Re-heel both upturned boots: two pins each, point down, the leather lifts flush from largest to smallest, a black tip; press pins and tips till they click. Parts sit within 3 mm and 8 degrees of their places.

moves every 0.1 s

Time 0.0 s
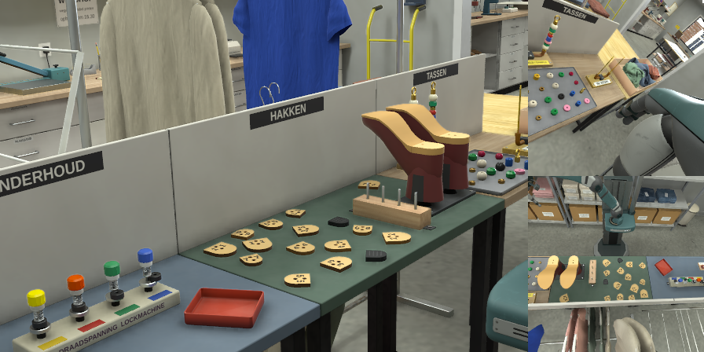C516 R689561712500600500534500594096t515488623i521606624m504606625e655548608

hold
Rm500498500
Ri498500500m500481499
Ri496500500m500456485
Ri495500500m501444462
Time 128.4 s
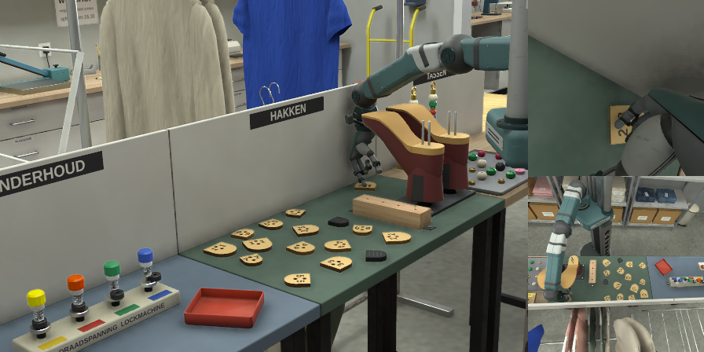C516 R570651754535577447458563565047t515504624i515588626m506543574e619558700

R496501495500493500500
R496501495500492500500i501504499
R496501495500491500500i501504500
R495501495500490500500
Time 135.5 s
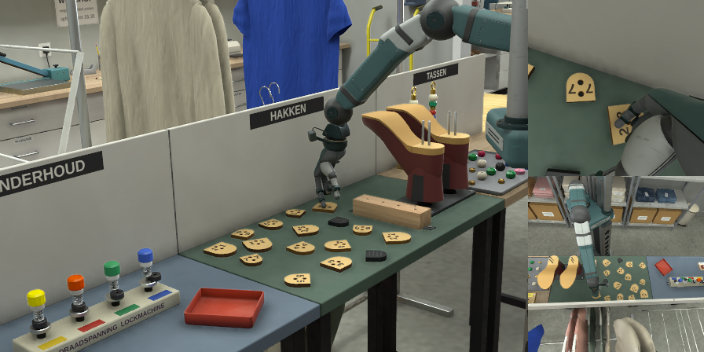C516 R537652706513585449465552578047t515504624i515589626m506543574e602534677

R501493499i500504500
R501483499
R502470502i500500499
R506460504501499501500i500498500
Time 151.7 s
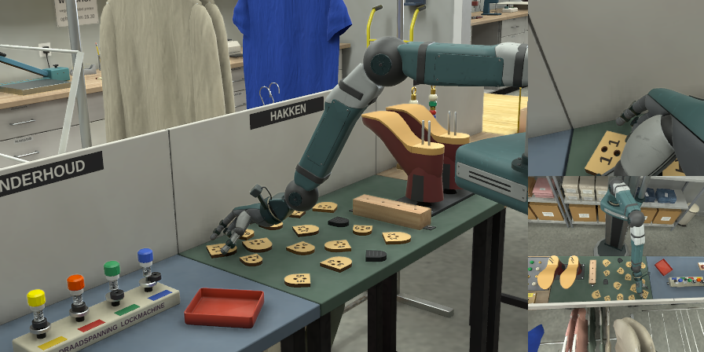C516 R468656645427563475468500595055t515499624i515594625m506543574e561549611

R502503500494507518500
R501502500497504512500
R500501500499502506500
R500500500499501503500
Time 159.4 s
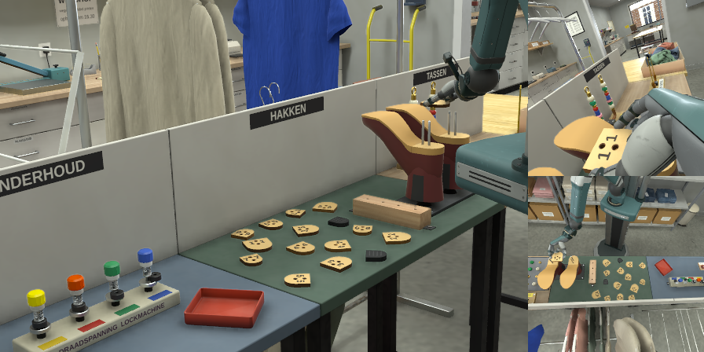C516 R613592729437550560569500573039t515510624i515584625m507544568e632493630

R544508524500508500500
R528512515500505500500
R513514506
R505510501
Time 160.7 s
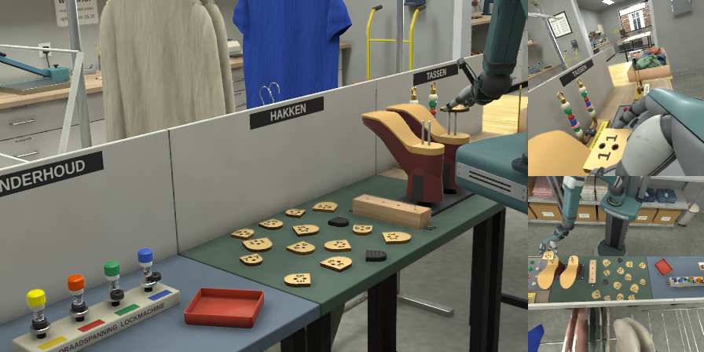C516 R626598736444555561572497569039t515510624i515584625m507544568e636498635

R498500500498496493500
R499502500498498495500
R500505500499499498500
R500507500
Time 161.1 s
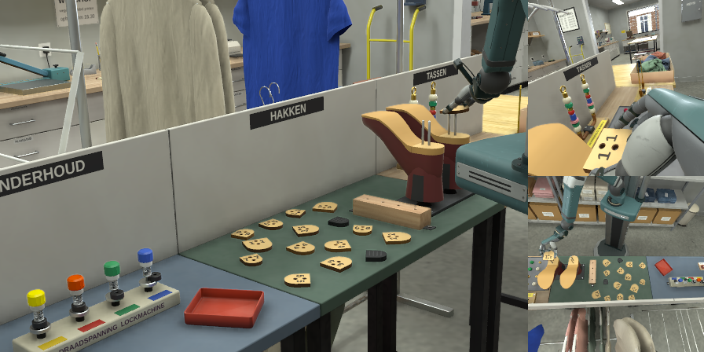C516 R625599736446561558569493572039t515510624i515584625m507544568e636498635

R500507500
hold
hold
hold
R500499500t500503500i501498500m500500499
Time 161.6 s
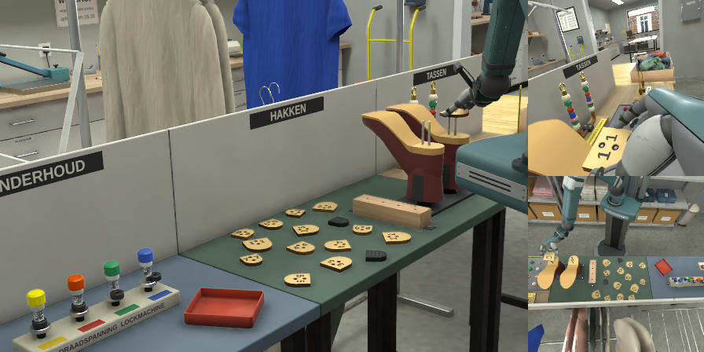C516 R625601736446561558569493572039t515510624i515584625m507544568e636499636

R500498500t499500500i500499500m500500501
R500493500t500498500i500502500m500500501
R500488499t500496500i499503500m500500501
R501491499i500503500
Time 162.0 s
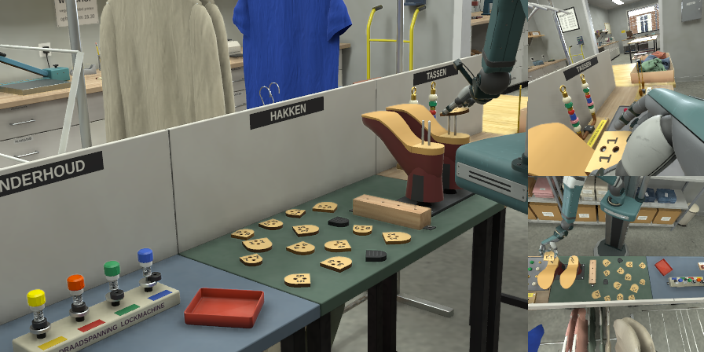C516 R625598736446561558569493572042t515508624i515586625m507544569e636497635

Rm500500502
R500500501m500500503
Rm499500504
hold
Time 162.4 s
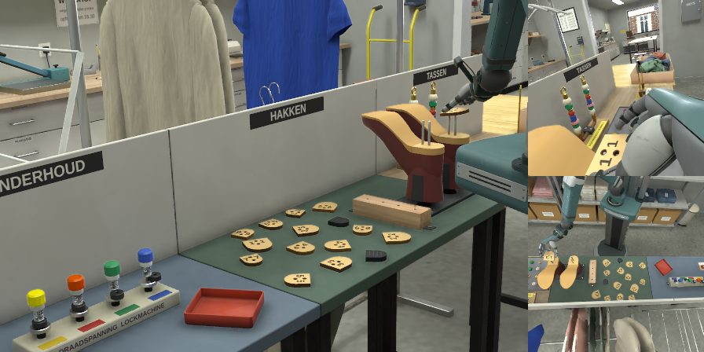C516 R625597736446561558569493572045t515506624i515588625m507544572e636496634

Rm500500502
R500500500499499499500t500512500i500488500
R500500500497499497500m500500501
R500499501494498495500t500511500i500488500
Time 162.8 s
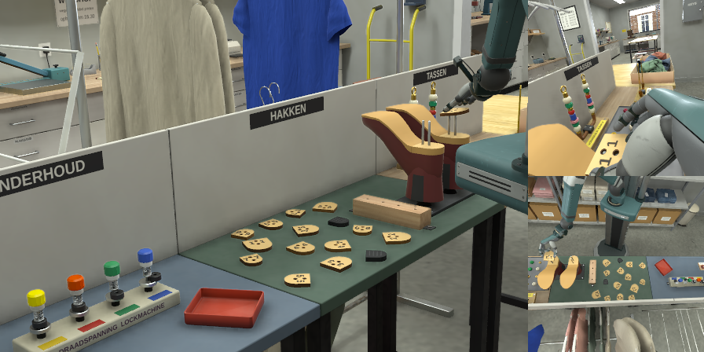C516 R625597736446563556568493573033t515514624i515580625m506544574e636496634

R500498502491496493500t500501500i500497500
R499498503489494490500t501512498i501486498m500500498
R499499503487492489500t500502500i500497500m500500501
R499499503488492490500t500503500m500500501
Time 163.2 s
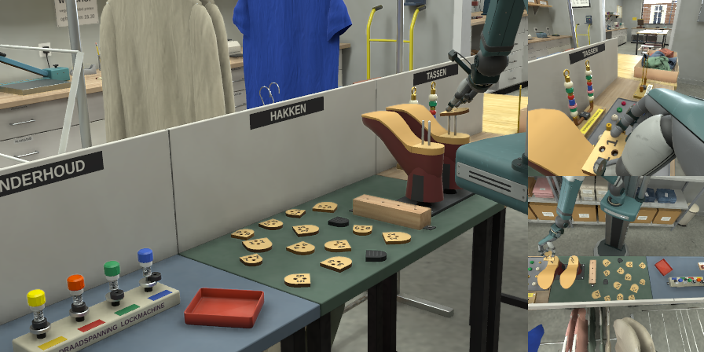C516 R625597737452578541561497579019t515523624i516569625m506544573e636494632

R500498502491494492500t501506499i501494499m500499500
R500499501494496495500t500500501i500501500m500500501
R500499501497498498500t500499500m500500501
R500504501m500500501
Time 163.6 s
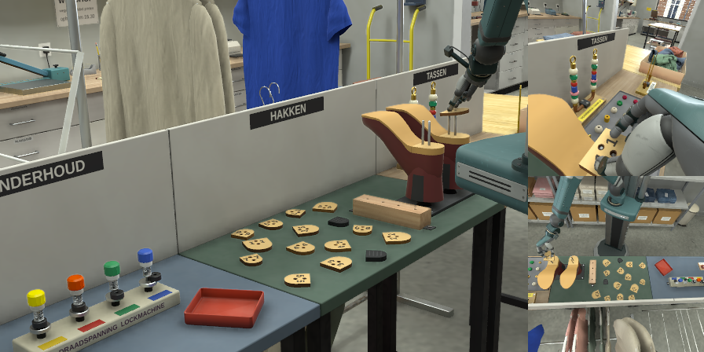C516 R625597737456585530556500583017t515524624i516569625m506543574e636494631

R500510500
R500515500
R500518500
R500521500t499499501i499501501
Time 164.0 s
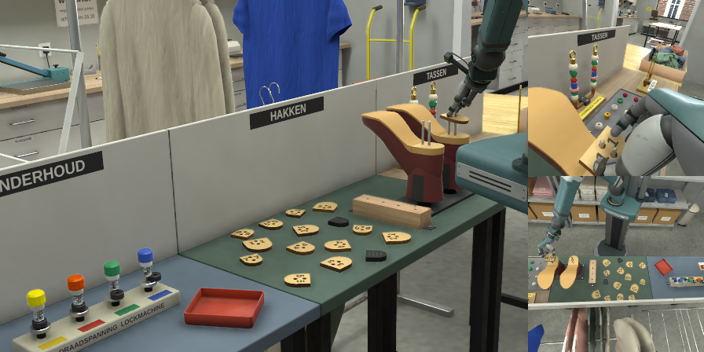C516 R625602737456585530556500583021t516522624i516572625m506543575e636496634

R500522500
R500521500
R500521500
R500519500i500502500
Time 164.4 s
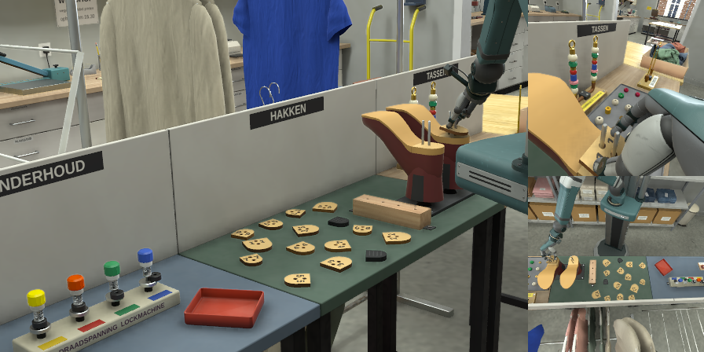C516 R625610737456585530556500583020t516522625i515572626m506543575e636500638

R500516500
R500511499
Ri499502500
Rt497498500
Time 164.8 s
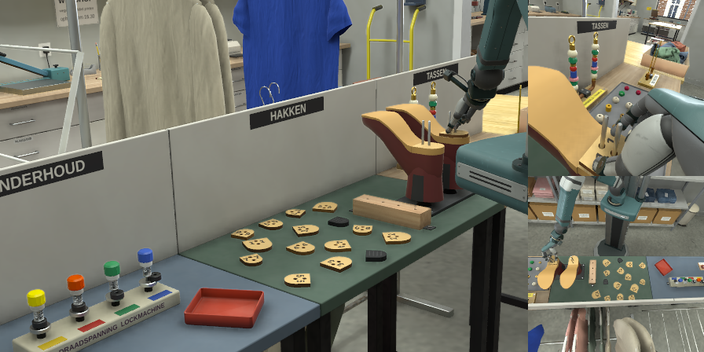C516 R625613737456585530556500583020t517522625i516572626m506543575e636502640

hold
Rt496497500
R501502500t496485499i499513499
R501492499t496472498i499526498
R501478500t496470497i499528497
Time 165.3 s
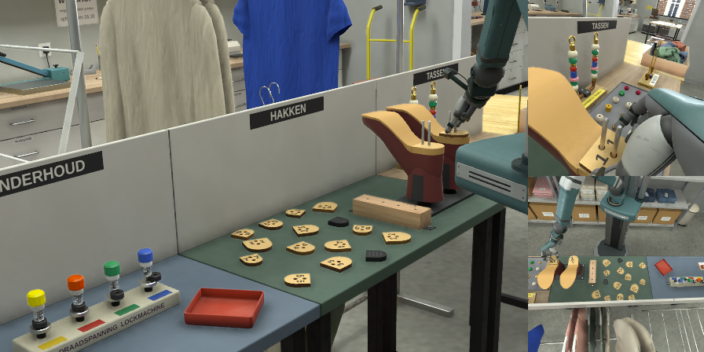C516 R625610737456585529556500583047t513504624i514590625m506543575e636501639

R501463500t500486499i500512499
R495461492500499500500t502500501i501499501
R486467478500497499500t503506502i501494502
R477476465499494498500
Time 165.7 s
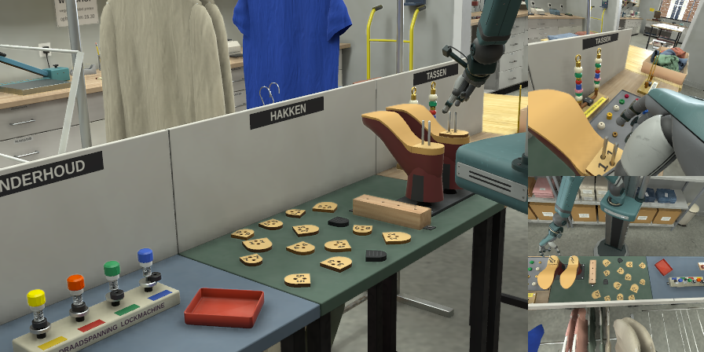C516 R622595731456585528553500585055t515499624i515594625m506543575e635491629

R471485455499492498500
R468492450499491498500
R466496449498491498500t500501500
R465497449498490498500
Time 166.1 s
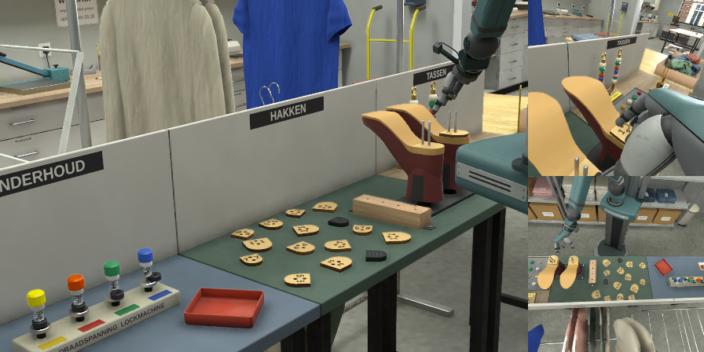C516 R609592709455587521542500591053t515500625i515593625m506543575e632482615

R465499448499489498500
R467510451499489498500
R470527458499490499500
R473540464499491499500
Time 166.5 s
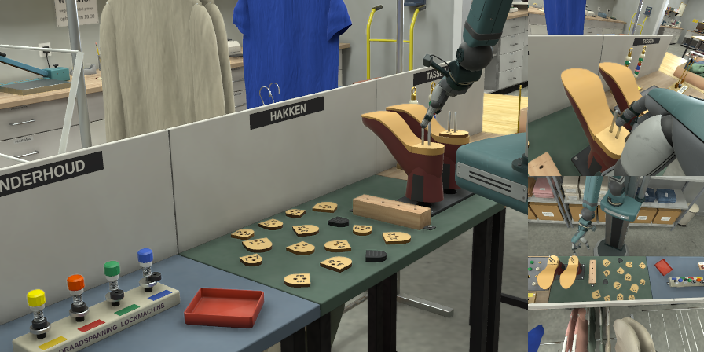C516 R596599689455588514528499596052t515501625i515593625m506543575e628479608

R475546467499491499500
R477547467499491499500
R478548467499491499500
R478548468499491499500
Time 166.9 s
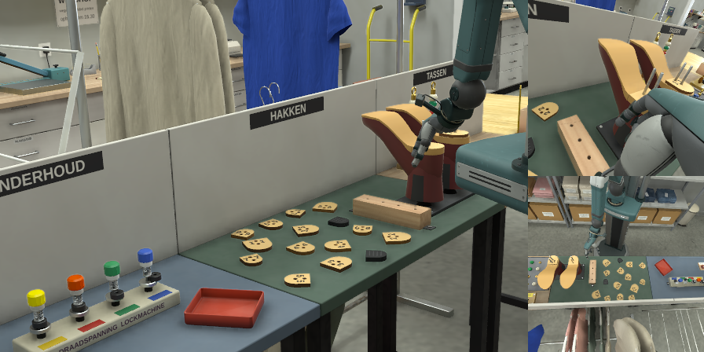C516 R587619675456589507515500599052t515501625i515593625m506543575e619487620

R478548468500491500500
R478548468500491500500
R478548467499491500500
R481546471499491500500
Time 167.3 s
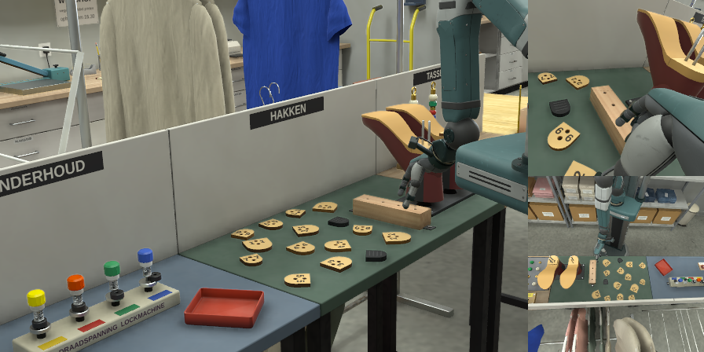C516 R578640662456590500501500600052t515501625i515593625m506543575e605504633

R484543477500493500500
R489535484500495500500
R495524492
R499514497500499500500
